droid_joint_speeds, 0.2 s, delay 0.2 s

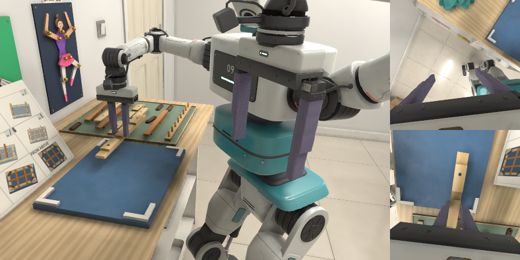R joints 99 73 -100 120 -88 88 -3, 376 -324 83, -1 0 -100, 77 -64 0, 31. L joints 6 127 23 118 136 -94 36, 300 322 313, 0 0 -100, 0 -100 0, 128. Torso joints 318. Base. Camera 602 649 537, -43 -80 -41, -89 46 3

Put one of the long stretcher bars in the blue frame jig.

[-0.11, -0.73, 0.08, -0.76, 0.05, -0.03, -0.03, 1.00, 0.00, 0.00, 0.00, 0.00, 0.00, 0.00, 0.00, 0.00, 0.000, 0.000, 0.000, 0.00]
